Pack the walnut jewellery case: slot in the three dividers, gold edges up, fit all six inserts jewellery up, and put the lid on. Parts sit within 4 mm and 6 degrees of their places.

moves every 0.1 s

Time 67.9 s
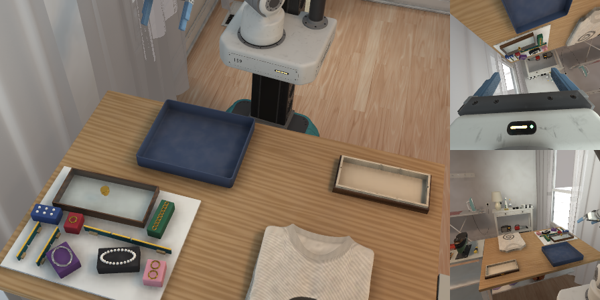C549 R453731560478565427589482457110e540655649

hold
B503500500
B511500500
B522500500
B532500500
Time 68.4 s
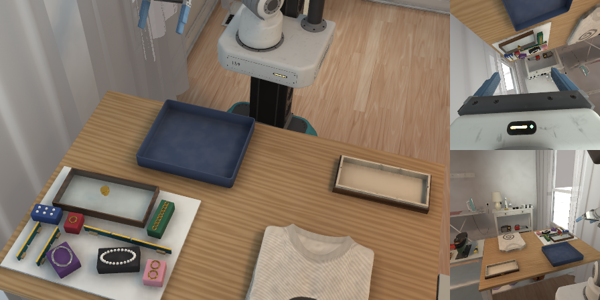C549 R451730554478565427589482457110e538655644

B541500500
B546500500
B549500501
B548500501
B545500501
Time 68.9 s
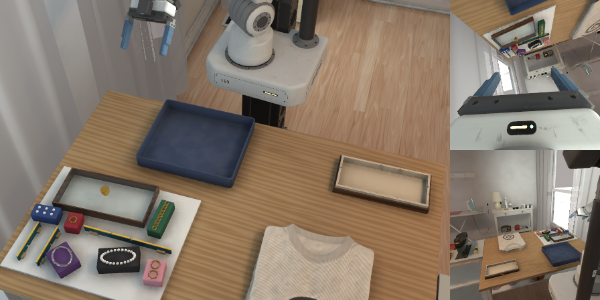C549 R442731531478565427589482457110e529655622

B539500501
B530500501
B519500501
hold
hold
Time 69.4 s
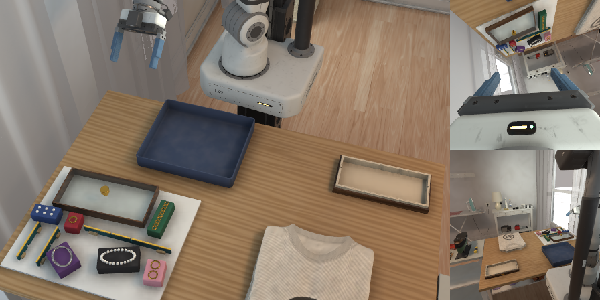C549 R438731521478565427589482457110e524655610

hold
hold
hold
hold
B500500500
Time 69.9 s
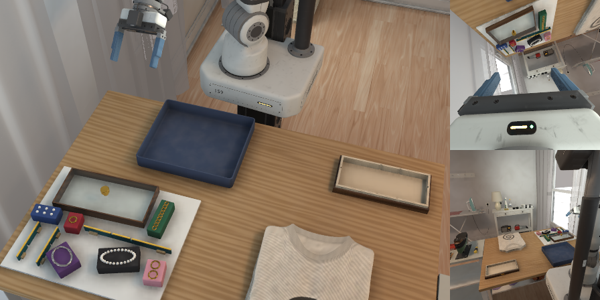C549 R438731522478565427589482457110e524655610

hold
hold
R500500500
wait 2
R499502490503494502460
R498505480507487503460
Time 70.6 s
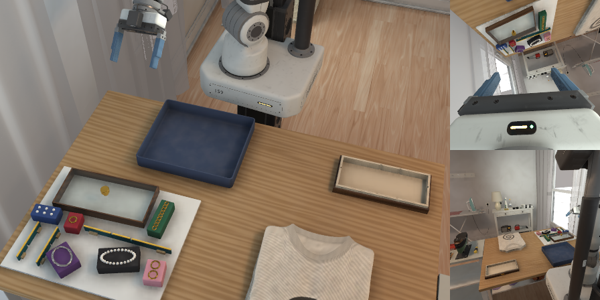C549 R438731520480565427590483460109e522655609

R495511467512480505460
R495516460515475507460
R496521455516472508460
R496525454517471509460
R496529455517471509460
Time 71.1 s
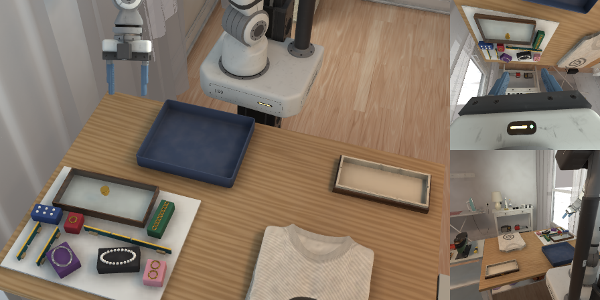C549 R436740499500582443600501502064e500655592

R497532456517471510463
R497534458517472510500
R498536458517473511500
R498537459517474512500
R499538459517474512500
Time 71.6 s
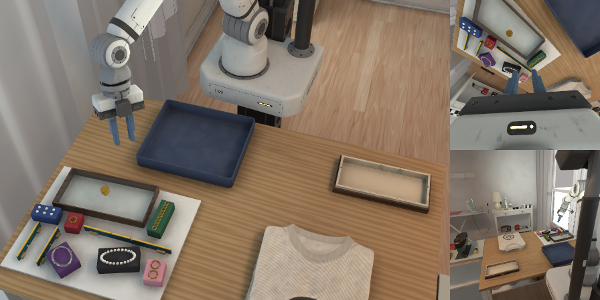C549 R435759477505596473584510553027e483666564

R499539460516475513500
R500540460516476514500
R502539460516477515500
R504538459515477515500
R505536462514479515500
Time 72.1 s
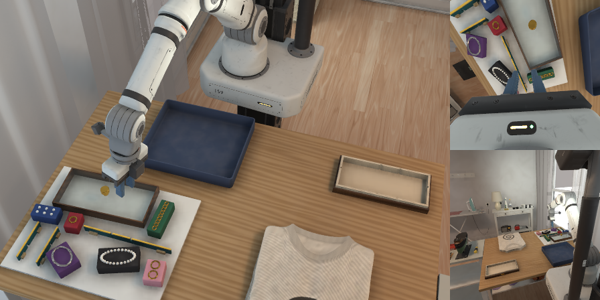C549 R437780456485599501550506586027e480687535

R506532466512482514500
R505523475509486511500
R504515483505491507500
R502507492502496504500
hold
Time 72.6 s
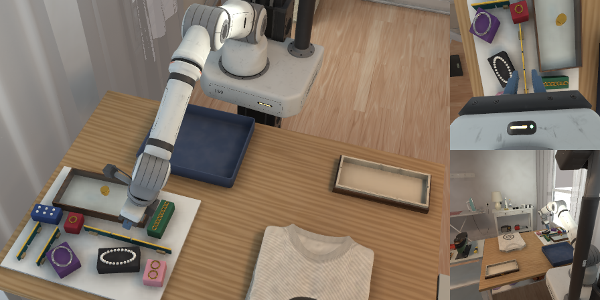C549 R439792444467594510529500596027e485701521

hold
hold
hold
R499512499500499500491
R497525498
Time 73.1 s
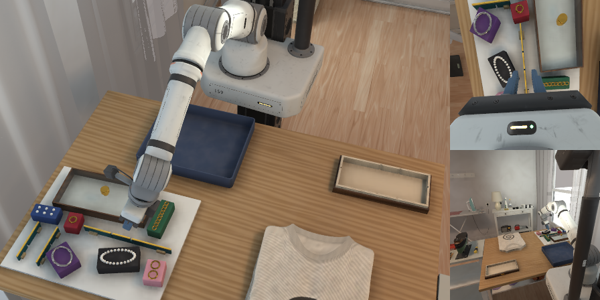C549 R439793444467594510529500596027e484702521

R492538499
R488541501
R488536503
R491526502
R495514502
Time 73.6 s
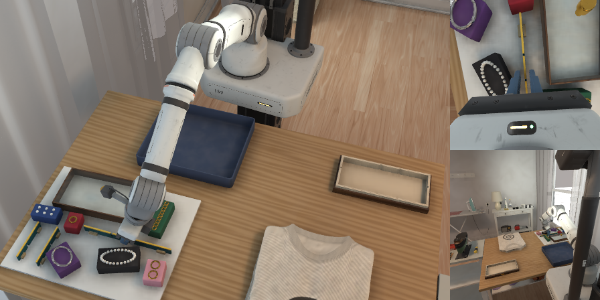C549 R435810444467594510528500596018e481711517

R498506501500500500482
hold
hold
hold
hold
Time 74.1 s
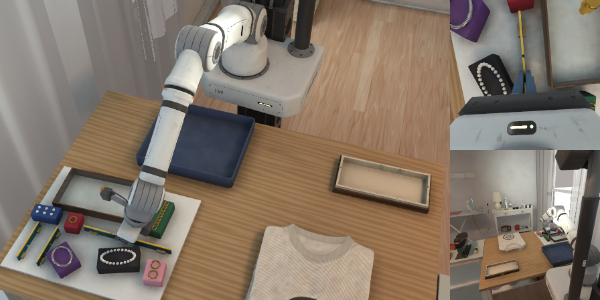C549 R434813445467594510529500596003e480712517

hold
R500497500
R500486500
R503473501500498499500
R514459504502493498500
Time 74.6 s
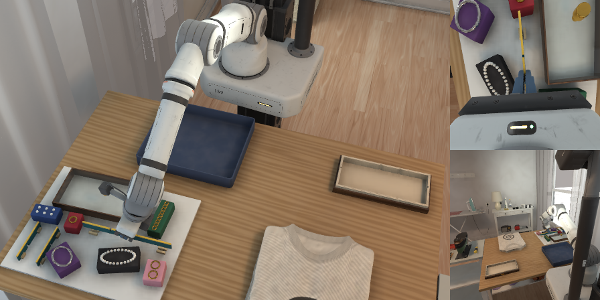C549 R435806445468594509526499596003e481709518

R528454509504487496500
R544460513505480493500
R554472515506474492500
R560484516507471491500
R563492517507470491500
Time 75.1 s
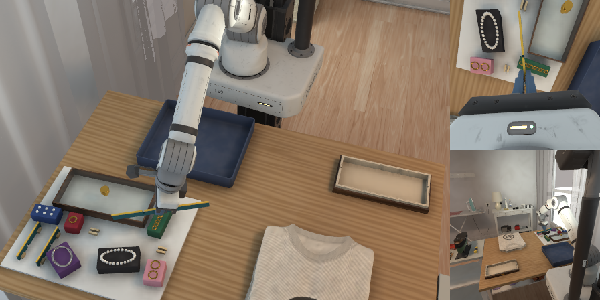C549 R457790451475597507489490599003e492690528

R563497517506469491500
R563499517505469491500
R563501516504469491500
R563501517504469491500
R563501517503468491500
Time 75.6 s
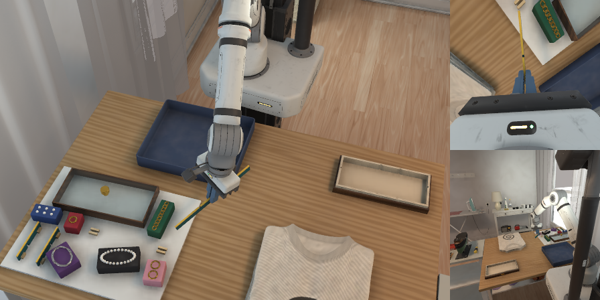C549 R493789461488599504432489572003e504679536

R563501517502468491500
R563501516501468492500
R563500516500469492500
R563500516499469492500
R563500517498468493500
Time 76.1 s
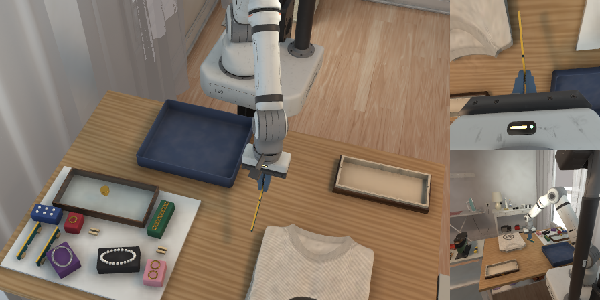C549 R526789470500600500403500523003e516673544

R563500516498468493500
R563500517497468493500
R563500516496468493500
R563499516495469494500
R563501516495469494500
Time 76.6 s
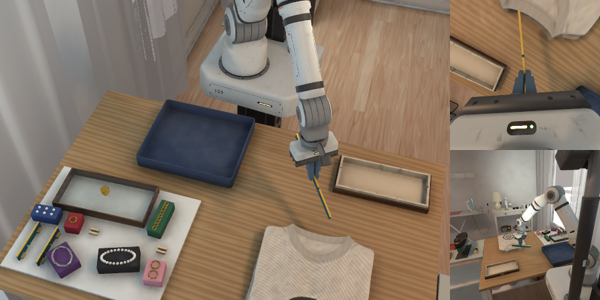C549 R559789480512599497407510466003e527671550

R563502516494469494500
R562504516493469494500
R562507517492469494500
R562512516492469494500
R561517515491470495500
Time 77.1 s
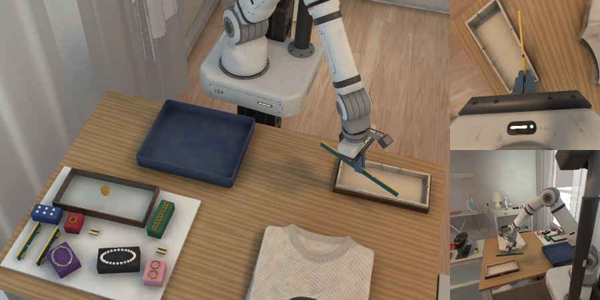C549 R588792488523597494437511423003e539672552

R557521514491473496500
R550523513492476496500
R537520509494482497500
R524515505495488498500
R511508502
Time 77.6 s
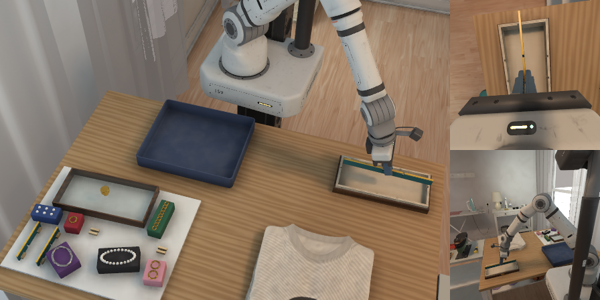C549 R611803494531595492471501404003e551679550

R504503501
R500500500500500499500
hold
hold
hold
R499502501
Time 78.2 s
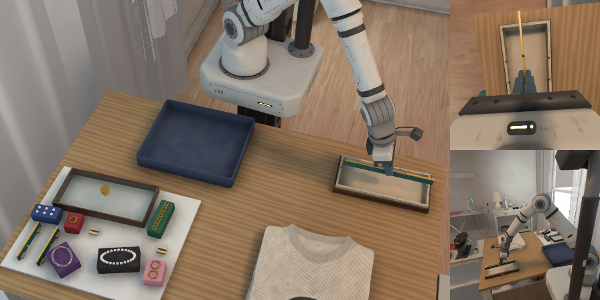C549 R611803494532594492472501404003e552679550

R498504502
R498505503
R498504503
R498504502499500501500
R499504501
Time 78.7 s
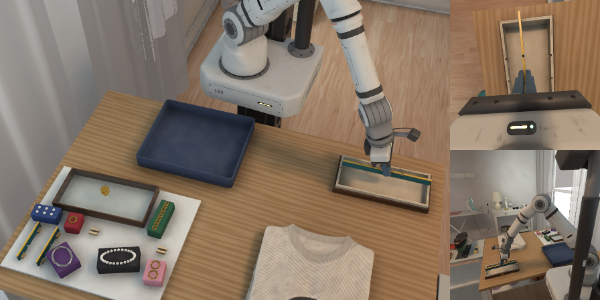C549 R610805496532594491472501404003e552679550

R500504500
R501504500501500501500
R500504500
R500504500501500502500
R500504500
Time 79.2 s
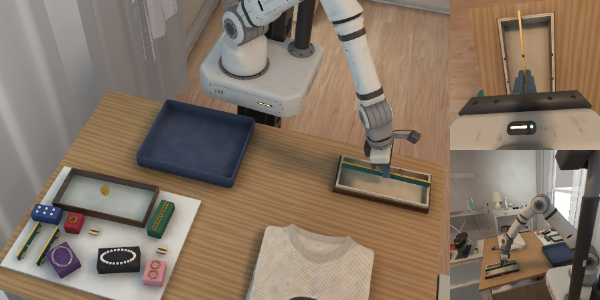C549 R610807496531595492471501404003e553681549

R502503500
hold
R503502499
R502503500499500499500
R501504500499500497500
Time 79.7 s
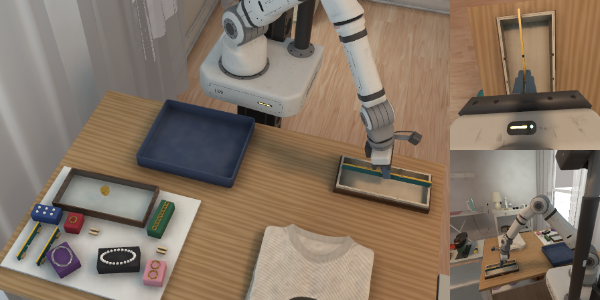C549 R610808496530595492471501404003e554681549

R501505500499500496500
R500505500
R499504500
R499505500500500500500
R499507500
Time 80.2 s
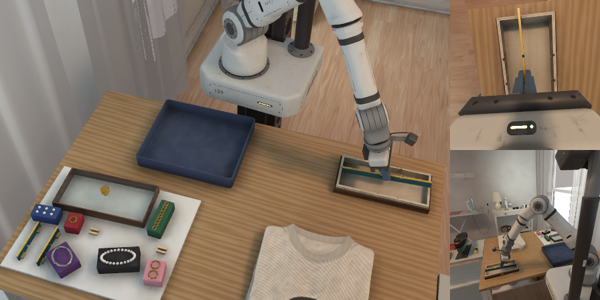C549 R611810495535593490471501404003e553682547

R499508501
R499508501
R500500500500500500500
R500500501501500501500
hold
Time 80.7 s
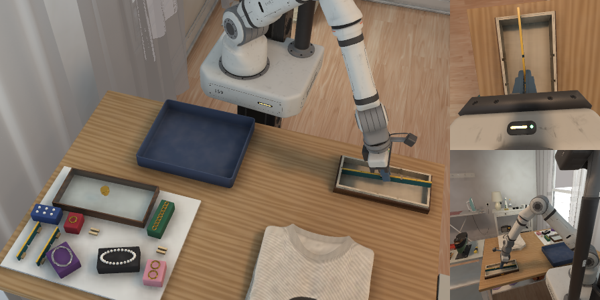C549 R611810495535593490471501404003e553682547

hold
hold
hold
R499491501500500501500
R498483501500500502500
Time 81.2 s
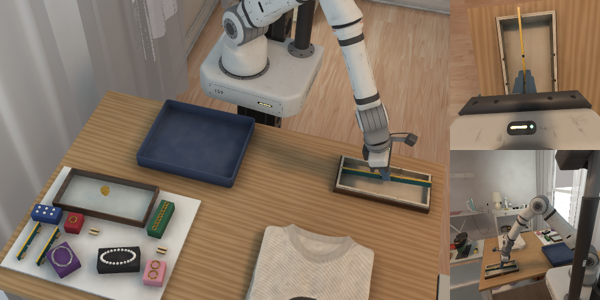C549 R611810496535593491471501404003e553681548

R497483501502500506500
R496491501504500510500
R497497500502500508500
hold
hold
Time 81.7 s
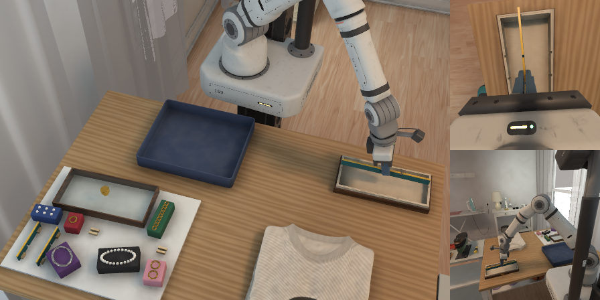C549 R609805496524597493471501404003e553680550

hold
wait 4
R500500500
R501502500
R502504499
R502504499
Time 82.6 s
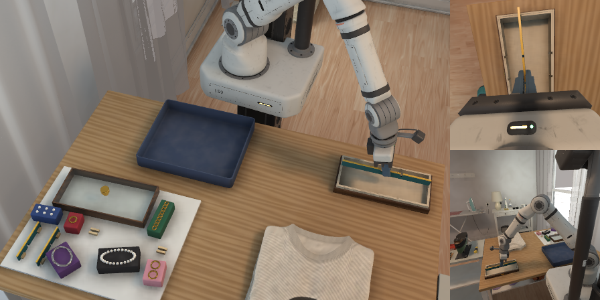C549 R610806496525597493471501404003e554680550

R500504500501500501500
R500504501
R500504500501500502500
R500503500
R501504500500500502500
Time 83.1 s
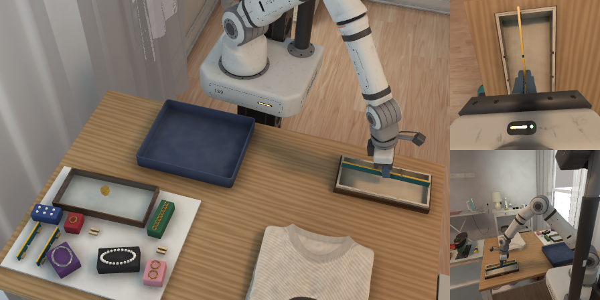C549 R610807496523597494471501404003e555682549

R502503499
R503502499
R502502499500500500500
R500502500500500498500
R500504500499500497500
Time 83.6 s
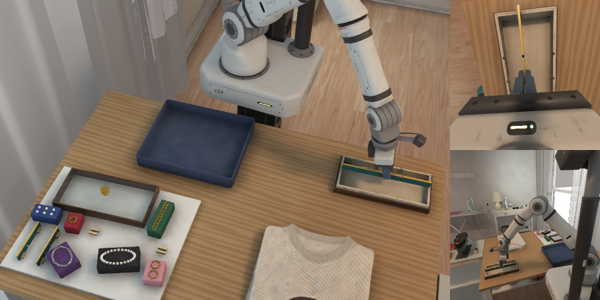C549 R610808496523597494471501404003e555682548

R500504500499500497500
R499504500
R499505500500500499500
R500506500
R500505500
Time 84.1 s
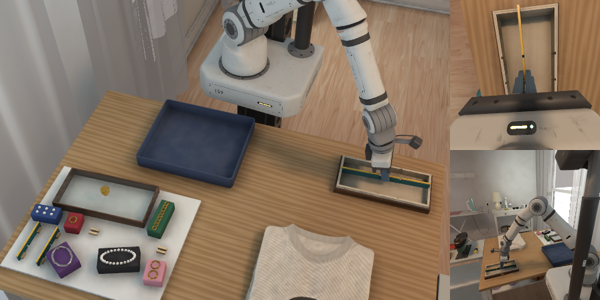C549 R610811496526596493471501404003e555683547

R500504500
R500504500
R500505500
R501505500
hold
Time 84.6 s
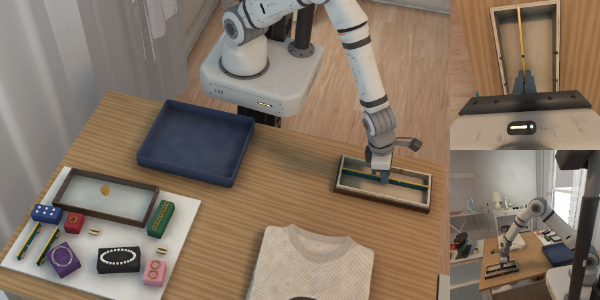C549 R610813496526596493471501404003e556684546

hold
hold
R500500500500500499511
hold
hold
hold
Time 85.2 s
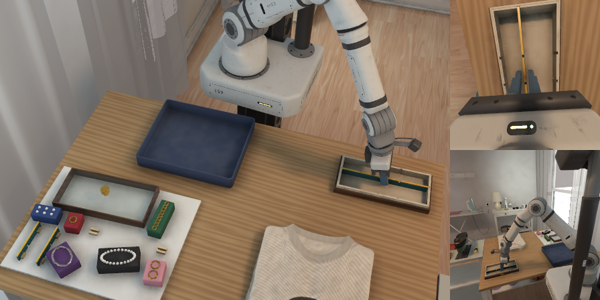C549 R610813496526596493471501404014e556684546

R499494501
R495482502
R486469501499501500500
R472460499499504501500
R457461495500507501506
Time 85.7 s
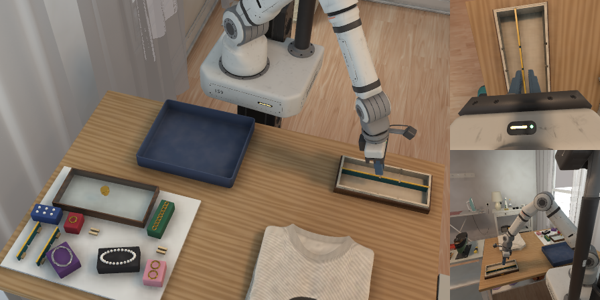C549 R604802496526596492469500405014e549677552

R444471489500510502500
R436483485499513503500
R432492483498515503500
R431496482497515503500
R431499481496515503500
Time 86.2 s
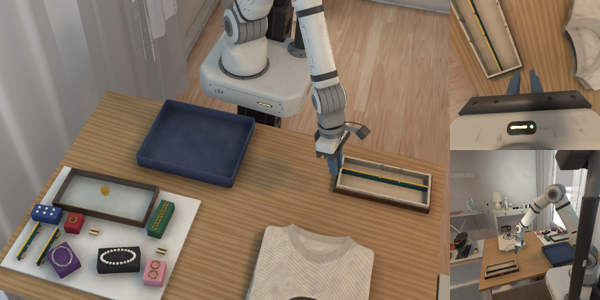C549 R568793487519597483446496416020e532668556

R431500481496516504500
R431501481496516504500
R430500481497516503500
R430500480497515503500
R430500481497515503500
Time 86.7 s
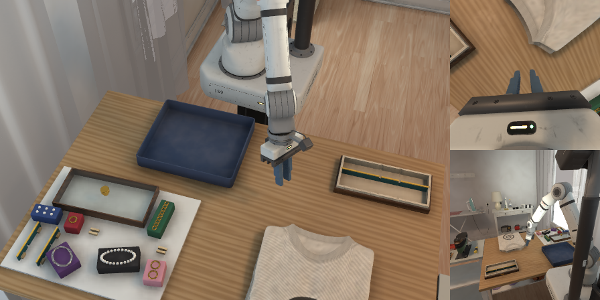C549 R536792478509596474427489432020e519666555

R431501481497516503500
R431500481497516502500
R430500481498515501500
R430500482498515501500
R431501482499515500500
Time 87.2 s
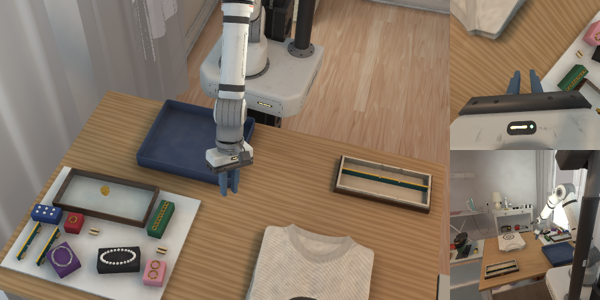C549 R500793468500595469412485455020e506669551

R431500482499515500500
R431500482499515499500
R431500482499515498500
R431500482499515498500
R432500482499514498500
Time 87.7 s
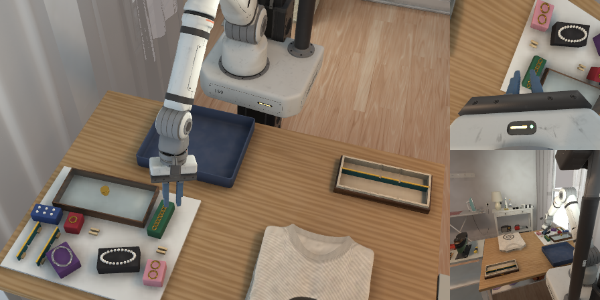C549 R461793457494595469402488483020e490675544

R433500482498514497500
R432500482497514497500
R432500482496514497500
R433501482496514497500
R433502482496514497500
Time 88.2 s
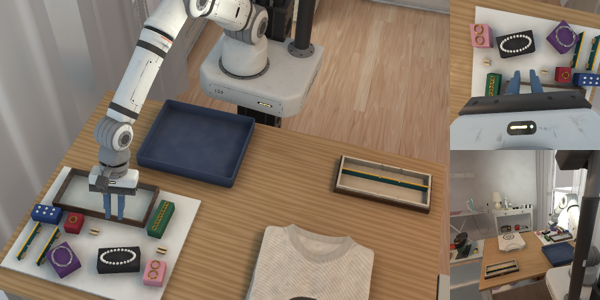C549 R425793447492594466401495509020e473688537

R434505483495514497500
R439508484495513497500
R449509486496511498500
R463509489497508500500
R478506494498505500500
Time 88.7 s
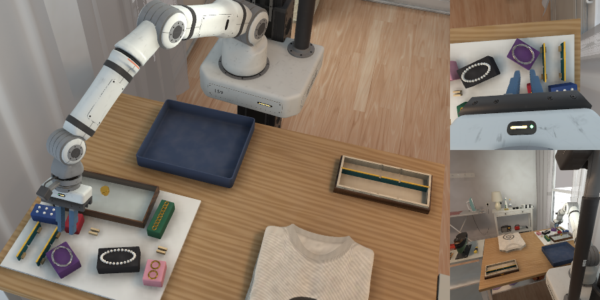C549 R399798439489592462404500528020e458707532

R491503498
hold
hold
R501499500
hold
R500500501500500500495
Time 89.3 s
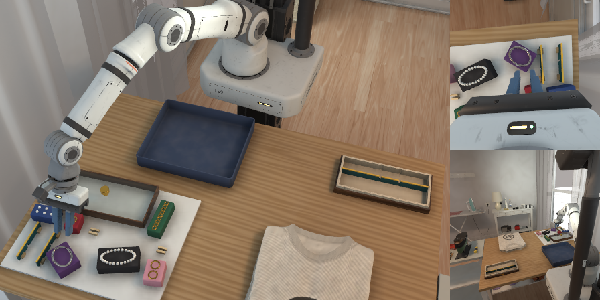C549 R398798439489592461404500529020e457709532

R492505506502500500500
R483512513504500499500
R476521518506500498500
R476527517507500498500
R482527509505501499500
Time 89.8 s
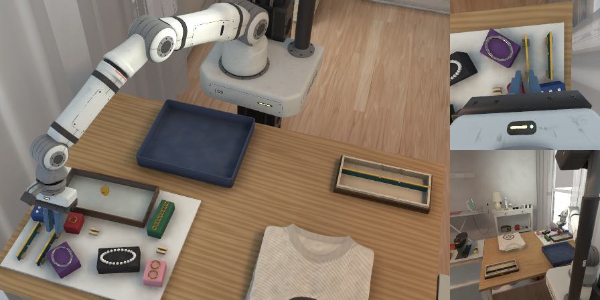C549 R388807446491595470404500529015e451717531

R492525499
R498515496500500500500
R500506497500500500485
hold
hold
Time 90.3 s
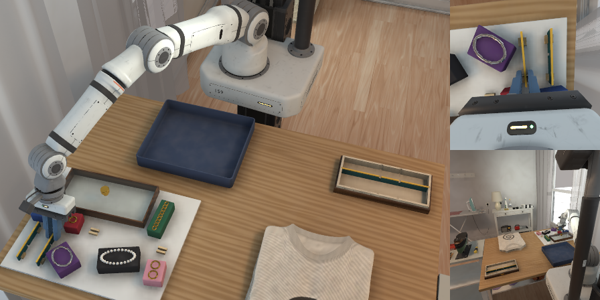C549 R387812445491595471404500529012e449724530

hold
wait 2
R500501500
R500490500
R501476501
R506456502
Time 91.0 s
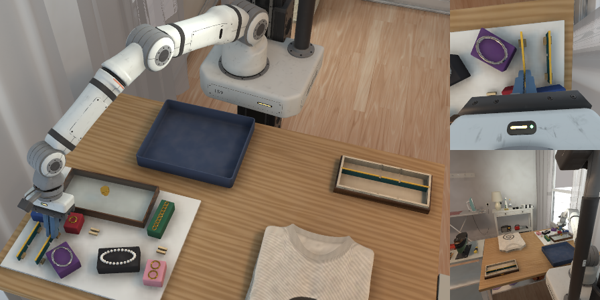C549 R387808445491595470404500529003e449721530

R515446504
R534455508
R552472513
R563487516500499501500
R566495516
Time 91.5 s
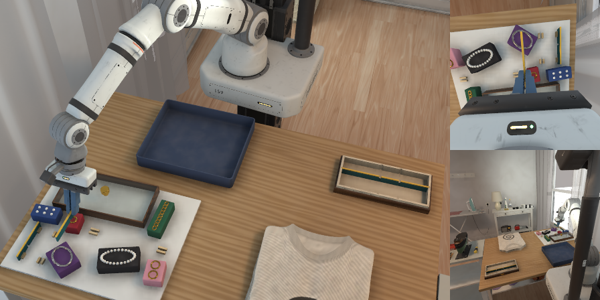C549 R407790450490595470404499529003e463695537

R568500516499500501500
R568501516
R568501517
R567501517
R567501516500500499500
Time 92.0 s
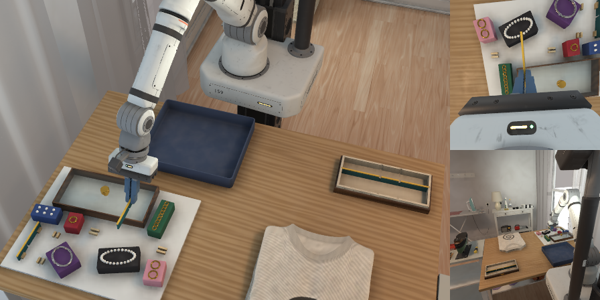C549 R442790459488594469404498529003e482678545

R567500516
R567500516500499498500
R568500516
R568500516500499497500
R568500516500499497500
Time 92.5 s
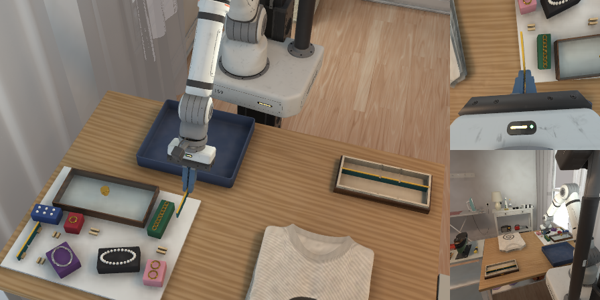C549 R477789468491594468404500529003e499668552

R568501516500500496500
R568501516500500496500
R568500516500499497500
R568500516500499497500
R568500515
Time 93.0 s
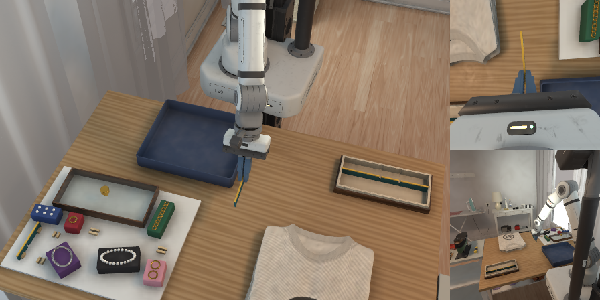C549 R509789476495595468404504528003e513664559

R568500515
R568500515
R568500516
R567500515500500500500
R567500515500500501500
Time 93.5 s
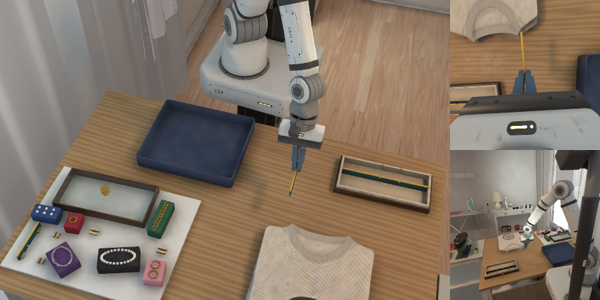C549 R545789485496595468404505528003e527664563

R567500515500500502500
R567499515499500502500
R567499515499500502500
R567500515499501502500
R567501515499501502500
